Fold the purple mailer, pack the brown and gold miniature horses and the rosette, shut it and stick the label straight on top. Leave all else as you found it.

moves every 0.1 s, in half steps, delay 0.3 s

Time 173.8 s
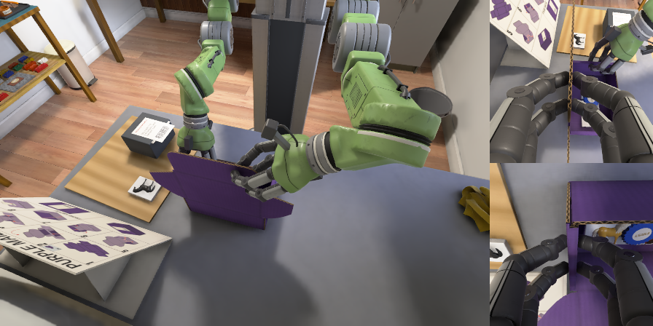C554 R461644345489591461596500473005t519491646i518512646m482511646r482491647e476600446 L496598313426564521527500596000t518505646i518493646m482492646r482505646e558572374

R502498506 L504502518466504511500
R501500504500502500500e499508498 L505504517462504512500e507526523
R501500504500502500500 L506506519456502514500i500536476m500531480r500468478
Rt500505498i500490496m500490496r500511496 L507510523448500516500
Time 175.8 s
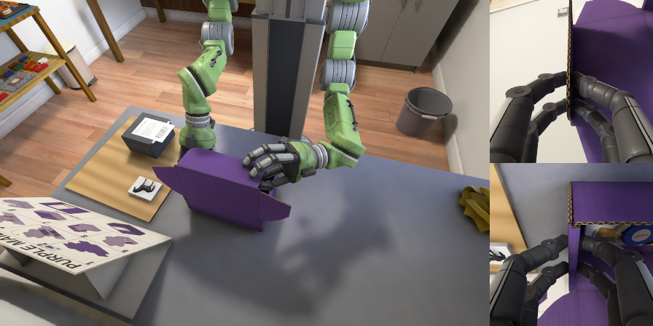C554 R462644346487591461595500469005t519491646i518513646m482511646r482490647e476601446 L499611323408479467490595470000t519504645i518492646m482493646r482506646e569622421

Rt500500499i500500501m500499500r500501500 L501476510553500483500t500501500i500499500r500502500
Rt500499500i500501500m500501500r500499500 L500476506551500482500t500502499i500499499m500499499r500502499
Rt500499500i500501500m500502500r500499500 L500478500547498483500t500503499i500499499m500499499r500502499
Rt500498500i500502499m500502499r500498499 L499482498544500486500t500509500i500493499m500491499r500509500
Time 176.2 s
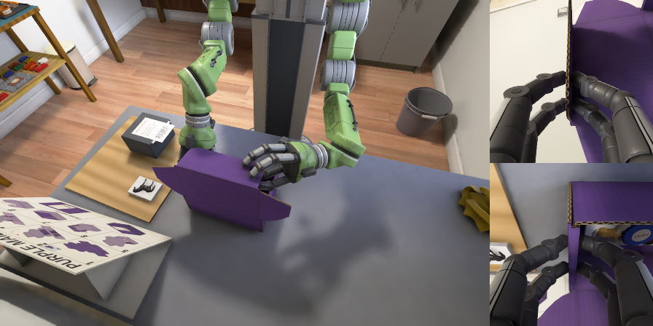C554 R462644346487591461595500469006t519491647i518513646m482512647r482490647e476601446 L500610324408486465493598480001t519505646i518488647m482490647r482507647e569622421

Rt500497500i500503500m500503500r500498500 L497484499538500488500t500513501i500489499m500487500r500512500
Rt500491500i500509500m500508500r500491500 L497482499534500489500t500511501i500489499r500510501
Rt500489500i500509500m500509500r500489500 L500482500534500487500i500492500m500496501
Ri500506500 L500482500534500487500i500499500
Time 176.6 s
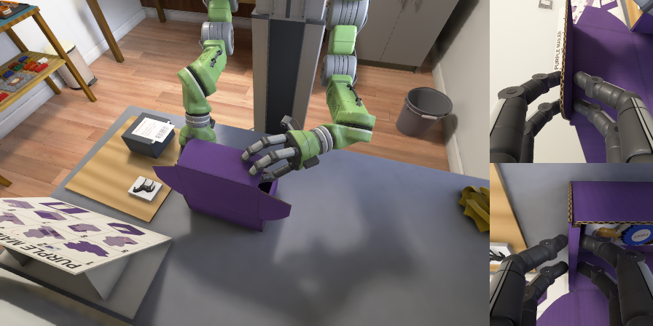C554 R462644346488591461595500469011t519489646i518515646m482514646r482488647e476601446 L499607323407508463504599513013t519512646i518483647m482485646r482513646e569618422

Ri500501500m500503500 L499484498534500489500i500503500
Rr500499500 L499488498527500492500i500504500r500501500
L500494500
R502484506 L515490508504500499500
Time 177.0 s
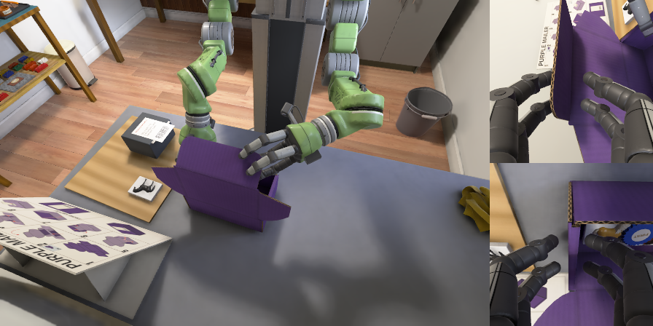C554 R462644346488591461595500469030t519478646i518523646m482522647r482478647e476601446 L499604323409525467512592536029t519521646i518475646m482478646r482520647e568614417

R504456513 L543482518
R496434522499496498500 L565476521497502499500
R480428529496488493500 L572476521492506496500
R454430533492476488500 L565480513479514488500
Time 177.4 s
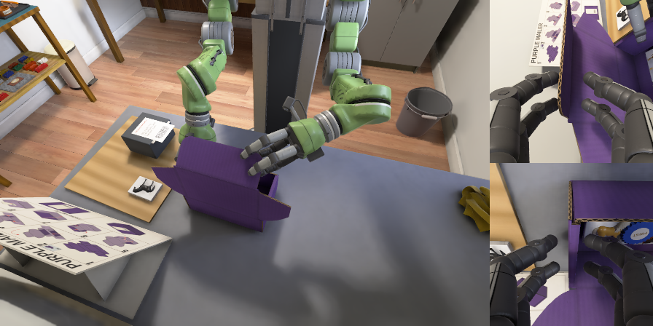C554 R462642347488591461595500469030t519477646i518523646m482523647r482477647e476600447 L501602323410530470515588545026t519521646i518478646m482479647r482521647e568611414

R427434534490462482500 L555484502462524478500
R419440521486450481500t500502500i500498500m500497500r500503499 L548488493448532468500
R431454501483440485500t500505499i500493498m500492498r500509498 L544490488440536464500
R452466480481436491500t500501500i500498500m500498500r500503500 L544492486438538463500
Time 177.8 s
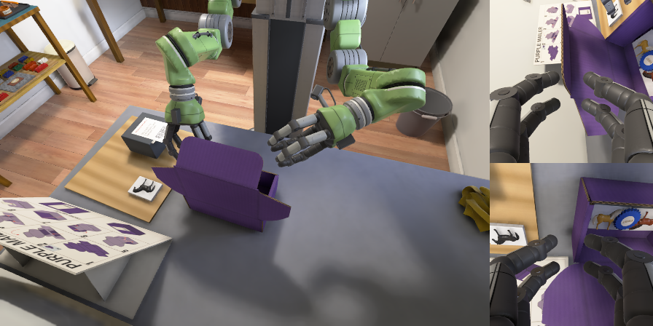C554 R456627353498590457598493481030t519477646i518523646m482523647r482477647e474597450 L516598327410533472523591534026t519521646i518479646m482479647r482521647e572610415

R466476467479432494500i500501500m500501500r500499500 L546492486438538463500
R474478458478430496500i500502501m500503501r500496501 L544492486438538463500
R475480455478430496500 L538496486439540467500
R475480455478430496500 L526500483445544471500
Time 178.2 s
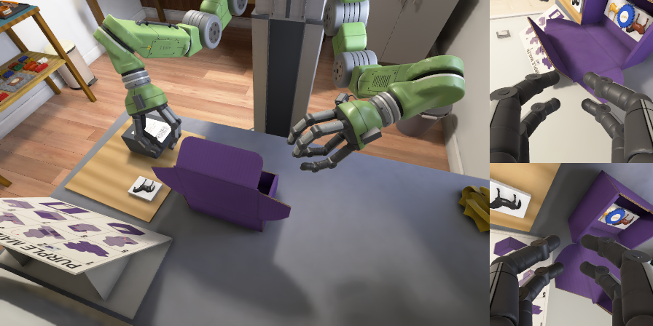C554 R444618351527583452595484526023t519480646i518519646m482518646r482482646e465593446 L525597324413545479549586486026t519521646i518479646m482479647r482521647e574606406

R475478453477430499500 L516508478449546478500
R475476455479434498500 L506512473457548484500
R479478459480440498500 L496516474465546488500
R482480464481448500500 L490518476470546491500
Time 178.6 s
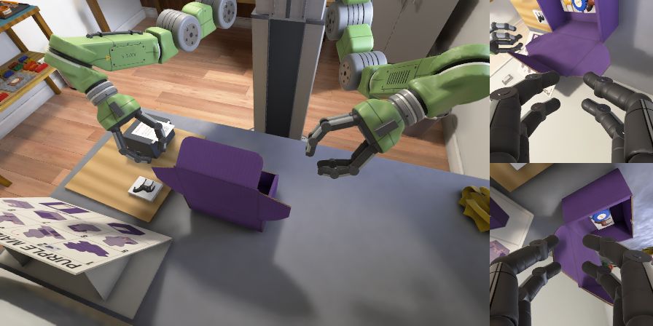C554 R439615342553575461569489572026t519479646i518521646m482520647r482479647e451586431 L533597320419556483553558438026t519521646i518479646m482479647r482521647e576603398

R489484478487468500500 L487522473470550493500
R496490493494488500500 L483524467468554493500
R501496502 L482526468466558492500
L480526469466558492500
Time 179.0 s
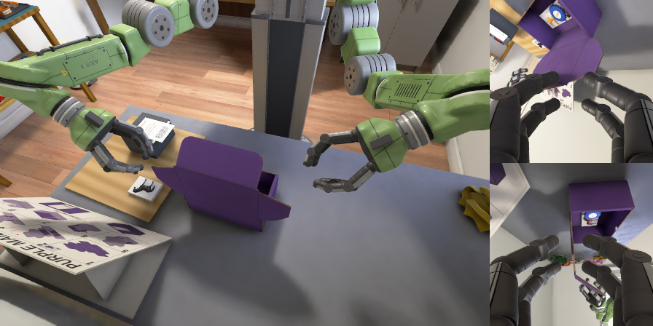C554 R436611333568569477533499594026t519479646i518521646m482521647r482479647e438572413 L531601315420560496530535411026t519521646i518479646m482479647r482521647e577598388

L479526467466558492500
L477526467468556491500
L485516480477536495500
R501498504 L494504494491514497500
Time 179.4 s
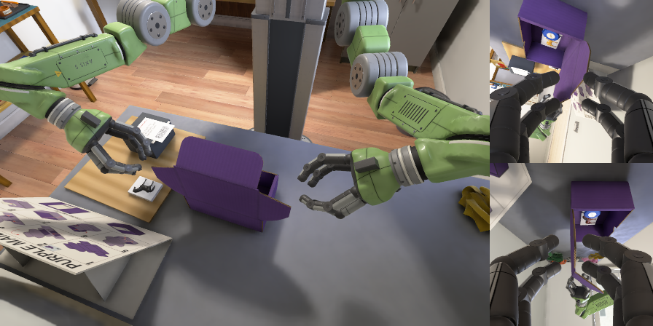C554 R435610333569569478531500595026t519479646i518521646m482521647r482479647e436569411 L528607308425565515490512401026t519521646i518479646m482479647r482521647e574589375

Re499506496 Le496494495
hold
hold
hold
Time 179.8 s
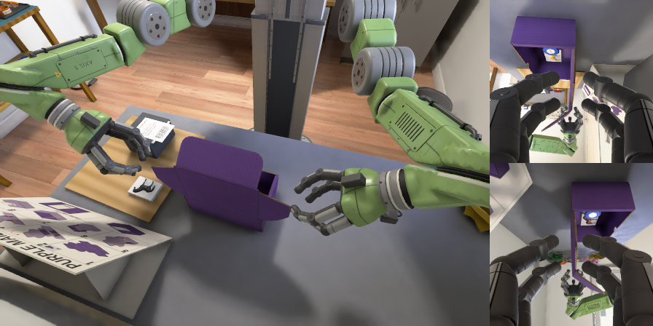C554 R435611333569569478531500595026t519479646i518521646m482521647r482479647e437569411 L525611304432569523468501405026t519521646i518479646m482479647r482521647e570580366

hold
L501498504
R503498503
hold
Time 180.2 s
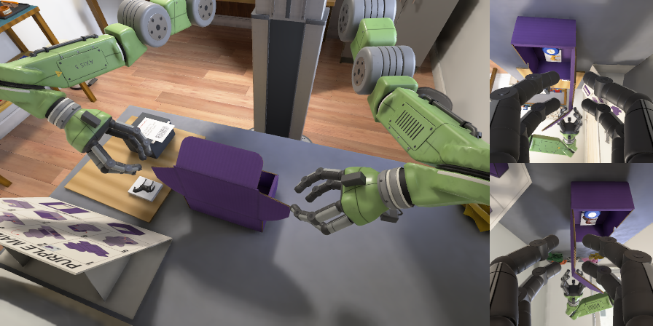C554 R435611333569569477531500595026t519479646i518521646m482521647r482479647e437570411 L525610304432570523469500405026t519521646i518479646m482479647r482521647e570580366

hold
hold
R515512500 L485512507498500501500
R530528497499500503500 L472528511
R539536496 L464536513498502501500
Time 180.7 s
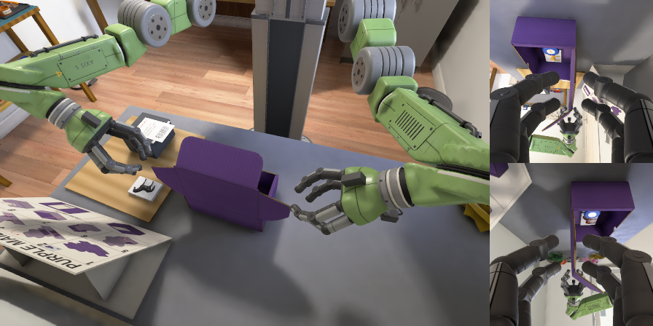C554 R436611333569569477531500595026t519479646i518521646m482521647r482479647e437570411 L525610304432570523469500405026t519521646i518479646m482479647r482521647e570580366

R537532497496502501500 L466532511496502501500
R536532495 L466534513496502501500
R534530496 L468530512
R523520499 L480518509
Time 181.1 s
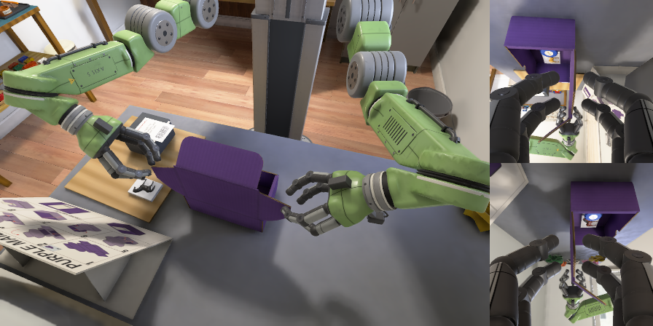C554 R440615332568570477531501595026t519479646i518521646m482521647r482479647e440575412 L520615305432570522468499405026t519521646i518479646m482479647r482521647e568584368

R509506501498500501500
L501500504
Rt500502500i500498500m500497500r500503500 Lt500498500i500502500m500503500r500497499
Rt500505500i500495500m500495500r500505500 Lt500496500i500504500m500505500r500494499
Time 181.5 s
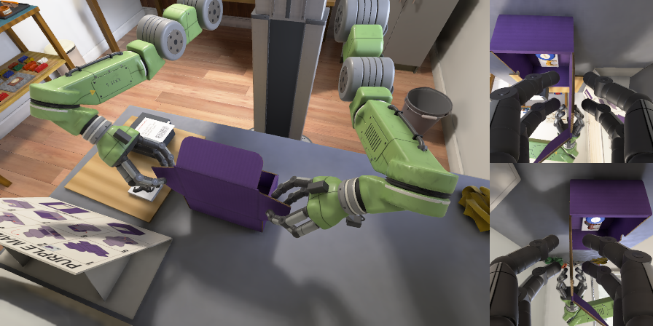C554 R447622331568570476532502595026t519479646i518521646m482521647r482479647e444581413 L514621306432570522467498406026t519521646i518479646m482479647r482521647e565588369

Rm500495500r500505500 Lt500496500m500505500r500495500
Rt500505500i500495500m500495500r500505500 Lt500496500i500504500m500505500r500496500
Rt500504500i500495500m500495500r500505500 Lt500496500i500504500m500505500r500496500
Rt500504500i500495500m500495500r500505500 Lt500496500i500504500m500505500r500495500
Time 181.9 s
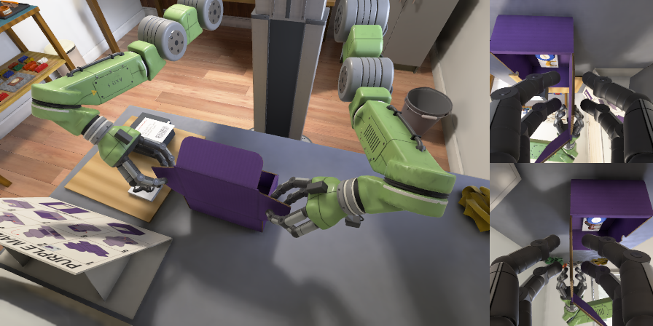C554 R447622331567570475532503595022t519481646i518519646m482518647r482481647e444581413 L514622307432570522467498405022t519519646i518480646m482481647r482519646e565588369

Rt500504500i500495500m500495500r500506500 Lt500496500i500504500m500505500
Rt500504500i500495500m500495500r500506500 Lt500496500i500504500m500505500r500496500
Rt500504500i500495500m500495500r500506500 Lt500496500i500504500m500505500r500495500
Rt500504500i500495500m500495500r500505500 Lt500496500i500504500m500505500
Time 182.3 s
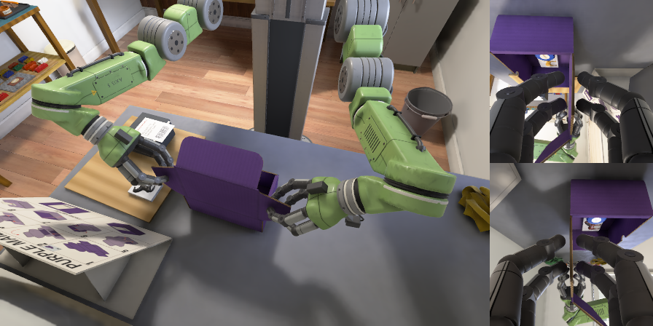C554 R447622331567570475532503595010t519487646i518513647m482512647r482487647e444581413 L514622306432570522467498405012t519513646i518485646m482487647r482513646e565588369

Rt500504500i500499500m500499500r500501499 Lt500496500i500504500m500505500r500495500
Rt500504498i500493497m500493497r500508496 Lt500501500i500504500m500500499r500501500
Rt500513493i500479489m500479488r500522488 Li500504500r500501499
Rt500521487i500467479m500467479r500534479 Lt500494497i500506497m500510495r500491496
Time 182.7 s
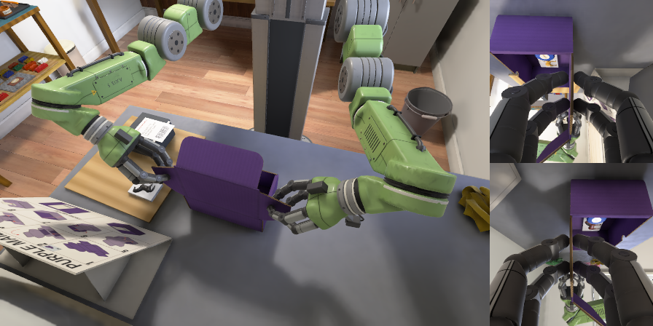C554 R447622331567570475532503595001t519491647i518508647m482508647r482492648e444581413 L514622306432570522467498405003t519509646i518489646m482492647r482509647e565588369

Rt500523486i500465476m500465476r500536476 Lt500483492i500518490m500523489r500476488
Lt500475486i500529481m500534479r500466479
Lt500475485i500532479m500536476r500465477
Lt500476486m500536476
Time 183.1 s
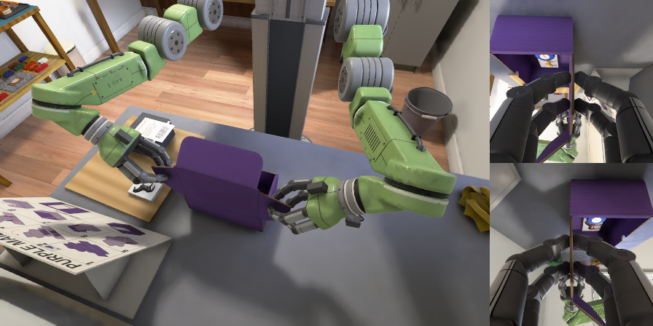C554 R447622331567570475532503595000t519494646i518507646m482506646r482493646e444581413 L514622306432570522467498405000t519509646i518493646m482493646r482509646e565588369

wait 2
Lr500466478
R501498504500502500500
R505500509500514500500 L502498508500490500500
R507500515500526500500 L502498514500478500500
R510500518499532498500 L502498518501472502500
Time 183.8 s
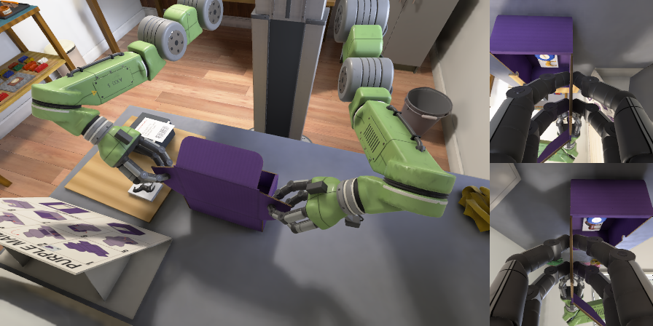C554 R447622330567570475532503595000t519494645i518507646m482506646r482494646e444581413 L514622307431569522467498406000t519506646i518493646m482494646r482506646e565588370

R512500517499532498500 L500498519501472502500
R513500515499532498500 L497500518500470500500
R514500512499534498500 L495500518501468502500
R516500512499536498500 L494500521501466502500
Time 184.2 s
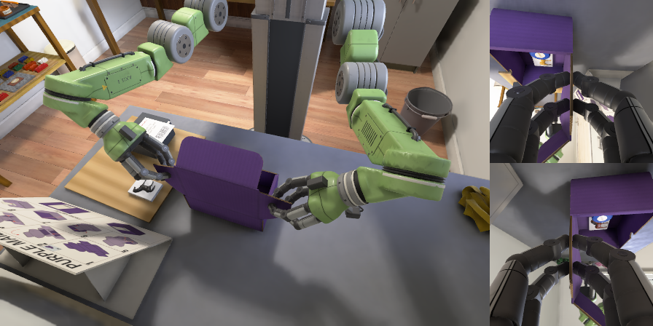C554 R448622332563569465546503589000t519494645i518506646m482506646r482494646e448588420 L514622308429569513480498402000t519506646i518493645m482494646r482506646e566595375

R521500512499538498500 L495500523501464502500
R521500512499540498500 L493500523501460502500
R523502512499544498500 L491500524501456502500
R524502511499548498500 L489500524501452502500
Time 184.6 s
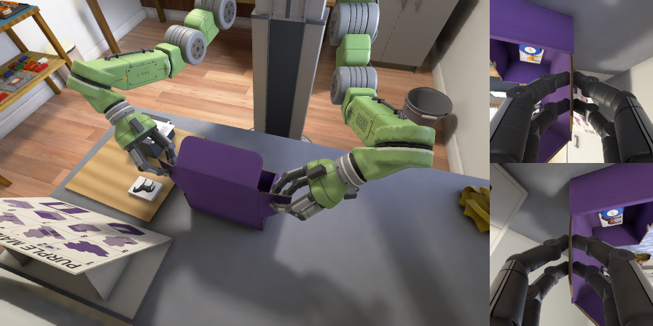C554 R449622335553569451567502575000t519494645i518506646m482506646r482494646e454596431 L514622311428569496503498400000t519506646i518493645m482494646r482506646e567605386

R526502511499552498500 L487500525501448502500
R528502510497556499500 L484500524499444503500
R528502508497558499500 L483500524499442503500
R530502507497560497500 L483502524499440504500
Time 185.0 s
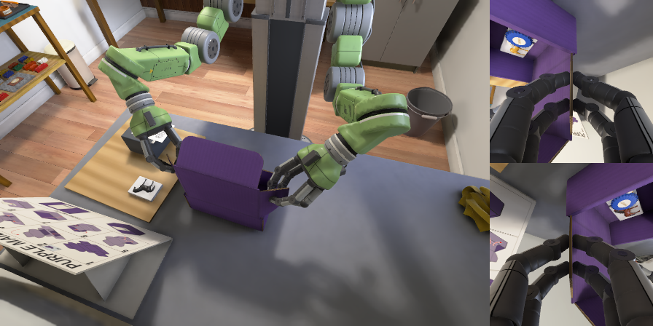C554 R452622337535569436587502550000t519494645i518506646m482506646r482494646e464603442 L514622314432569474534498406000t519506646i518493645m482494646r482507646e566613399

R529504506495560497500 L480502523499440504500
R530506503493560498500 L479504521495440506500
R530508503491558499500 L478506522492442507500
R529510506485554500500 L480510523488446510500
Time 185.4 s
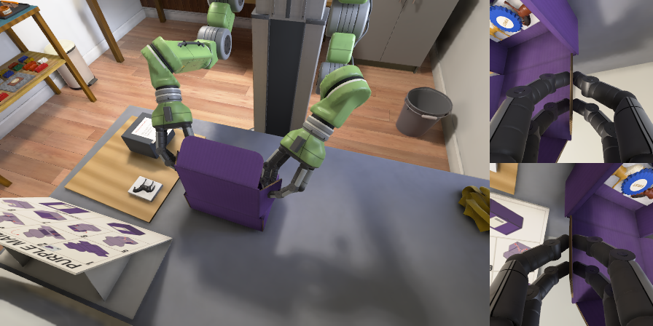C554 R457622338507568427599501510000t519494646i518506646m482506646r482494646e473607453 L511622318447568448569499428000t519506646i518493645m482494646r482506646e564619414

R528516508478548503500 L485514526483452512500m500537475
R522526518463532508500 L496524528467470517500
R517536528452514515500 L508534531454488519500
R511540534450500520500 L514540531449500518500
